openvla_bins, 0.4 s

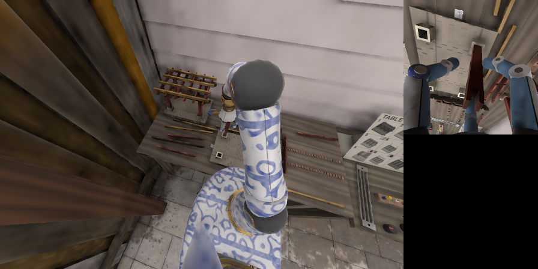R 140 -42 782, 7 57 82, 54 -71 45, 43, tips 0 -30 147, 26 15 147, -26 15 147. Base. Camera 824, 0 -49 -87

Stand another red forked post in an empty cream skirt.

128 105 88 128 128 128 79 128 128 128 128 128 128 128 128 128 128 128 128
